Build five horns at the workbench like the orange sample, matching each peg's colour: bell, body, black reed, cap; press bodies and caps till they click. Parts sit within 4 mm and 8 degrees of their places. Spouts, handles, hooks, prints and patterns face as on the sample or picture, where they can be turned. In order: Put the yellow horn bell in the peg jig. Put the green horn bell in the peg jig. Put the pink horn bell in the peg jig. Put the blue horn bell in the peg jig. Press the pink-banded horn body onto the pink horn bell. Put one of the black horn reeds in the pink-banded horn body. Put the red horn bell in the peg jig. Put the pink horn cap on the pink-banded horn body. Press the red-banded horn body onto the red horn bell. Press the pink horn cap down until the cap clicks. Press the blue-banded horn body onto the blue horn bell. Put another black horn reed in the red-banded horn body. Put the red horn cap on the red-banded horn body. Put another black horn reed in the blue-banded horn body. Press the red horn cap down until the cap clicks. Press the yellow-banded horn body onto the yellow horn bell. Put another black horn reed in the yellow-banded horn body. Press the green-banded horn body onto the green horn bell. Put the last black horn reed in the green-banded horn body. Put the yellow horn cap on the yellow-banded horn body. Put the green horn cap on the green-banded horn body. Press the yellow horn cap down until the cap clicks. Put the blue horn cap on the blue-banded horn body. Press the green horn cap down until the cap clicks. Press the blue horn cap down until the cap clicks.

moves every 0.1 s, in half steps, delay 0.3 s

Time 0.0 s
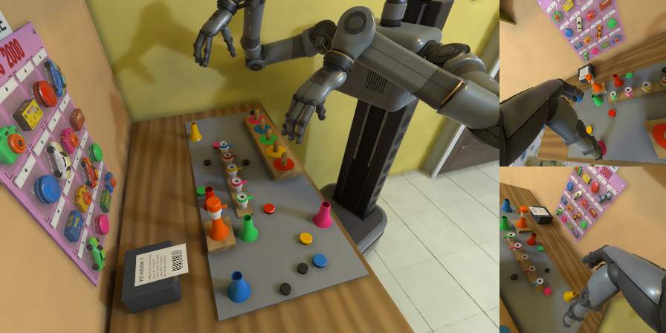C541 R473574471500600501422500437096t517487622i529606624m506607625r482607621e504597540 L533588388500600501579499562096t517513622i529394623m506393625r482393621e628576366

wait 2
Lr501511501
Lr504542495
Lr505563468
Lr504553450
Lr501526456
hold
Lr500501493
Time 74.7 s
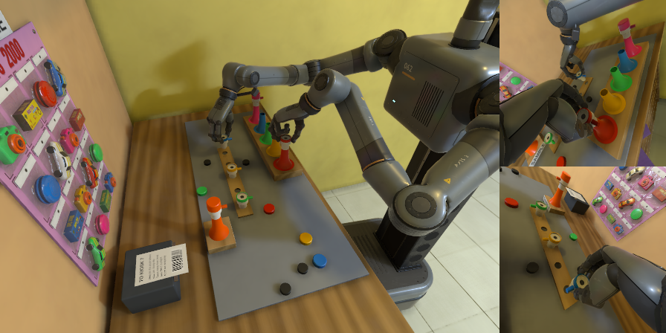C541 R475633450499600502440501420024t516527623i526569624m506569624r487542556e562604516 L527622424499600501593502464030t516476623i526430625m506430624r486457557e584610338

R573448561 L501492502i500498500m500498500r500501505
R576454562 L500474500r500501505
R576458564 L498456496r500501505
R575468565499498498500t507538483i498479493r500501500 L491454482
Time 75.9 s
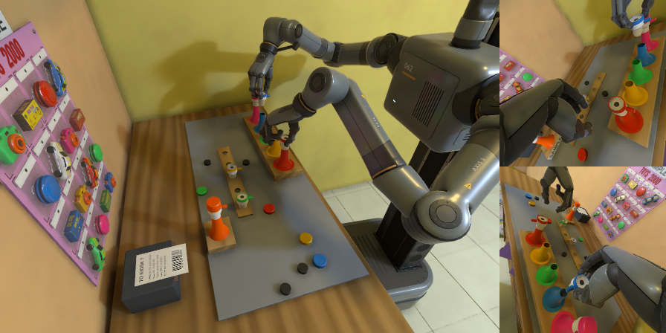C541 R510611480499600500441500419024t517527623i526569624m506568624r486543556e591599544 L518616403499600501593502464028t517473622i526429624m506429624r487460566e592607326

L497524395t500503501i500499501
L504526396
L511528397
L521528398
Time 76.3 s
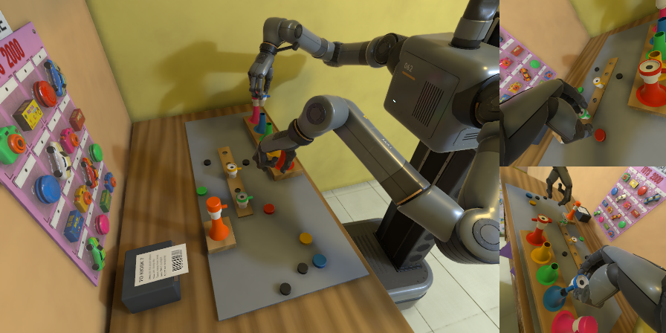C541 R510611480500600501441501419024t517527623i526569624m506568624r486543556e591599544 L515621380499600501593501464033t516478623i526429624m506428624r487460567e604607316

L527528400
L533530404
L537534406499498498500
L539538412e571482481
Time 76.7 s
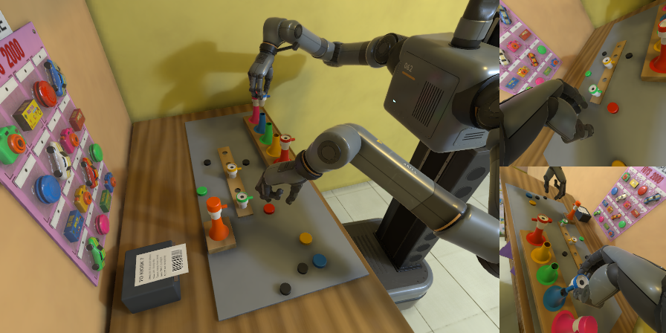C541 R510611480500600501441501419024t517527623i526569624m506568624r486543556e591599544 L518627358499600501593501464034t517478624i526428625m506428625r487460567e620606309

L540540422
L532538445
L521534466
L510520484
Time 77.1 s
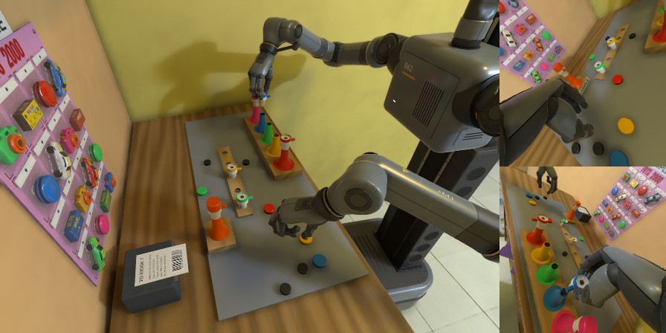C541 R510611480500600501441501419024t517527623i526569624m506568624r486543556e591599544 L526635338499600501594501465034t517478624i526428625m506428625r487460567e635603305

hold
hold
hold
hold
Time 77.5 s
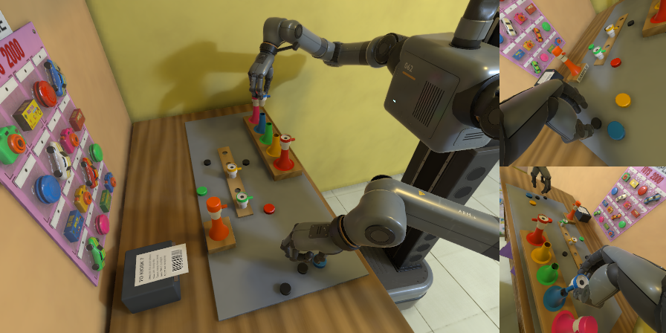C541 R510611480500600501441501419024t517527623i526569624m506568624r486543556e591599544 L530640331499600501594501466034t517478624i526428625m506428625r487460567e640603305

hold
hold
R502498499
hold
L500500500
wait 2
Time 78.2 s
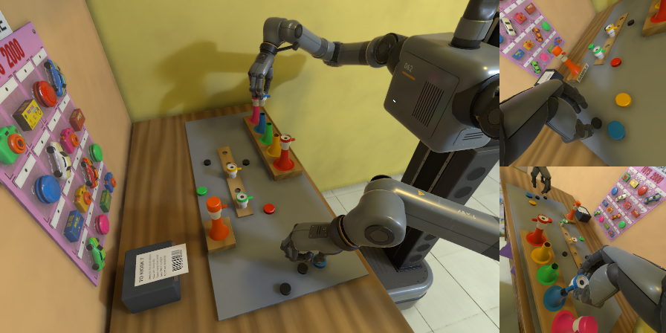C541 R510611480500600501441501419024t517527623i526569624m506568624r486543556e591598544 L530640331500600500594501466034t517478624i526428625m506428625r487460567e640603305

R501520502496498497500 L500522500
R503538501494496497500 L500542500499502498500
R501542502 L500550500
R498536501499500498500 L500544500
R500528500499500498500 L500536500
R502518499 L500526500
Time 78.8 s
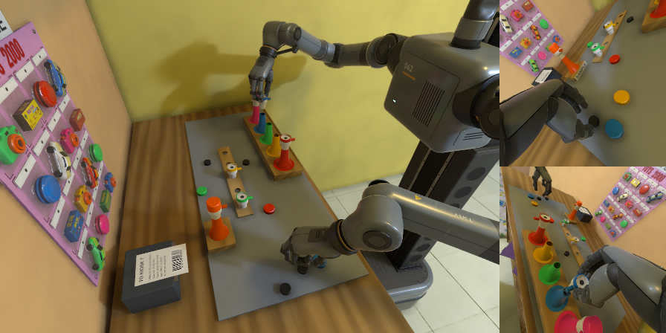C541 R510616480501600498442499418024t517527623i526569624m506568624r486543556e593602544 L530646331500600500594500465034t517478624i526428625m506428625r487460567e640606306

L500514500
R500502500
L502504499
Li500499500
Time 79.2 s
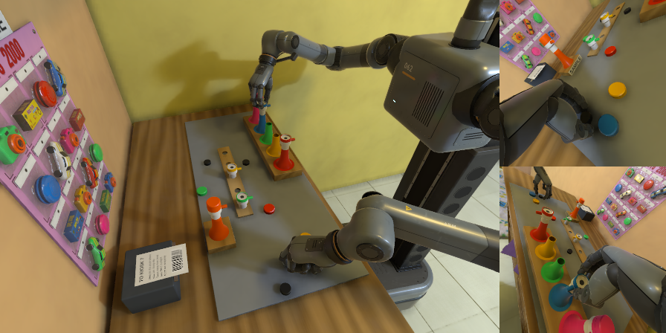C541 R510621480502600498442499418024t517527623i526569624m506568624r486543556e594603544 L530653331500600500594500465034t517478624i526429625m506428625r487460567e640608307

R500500500 Lt500497500i500503500m500503500
R500504500 L502506499t500495500i499506500m500505500
R498510501 Lm500505500
R497516499 L502508499t500495500i499507500m500505500
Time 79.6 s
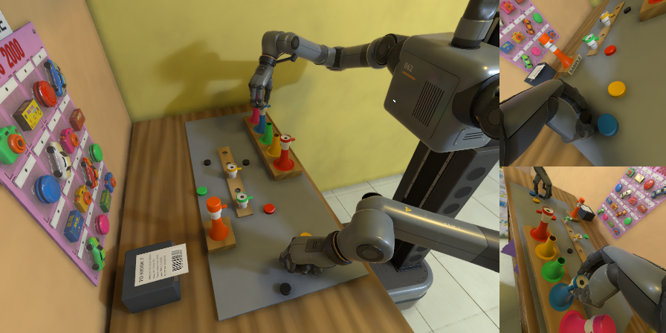C541 R510622480502600498442499418024t517527623i526569624m506568624r486543556e594603544 L530653331500600500594500465033t517478624i526429625m506429625r487460567e640608307

R497522499 L502508499t500496500i499507499m500505500
R496530502 L502508499501500497500t500496500
R495536503 Lt500493499i499509498m500504499
R495538503t505539482i498480494 Lt501485495i499511497m500507497r500500497
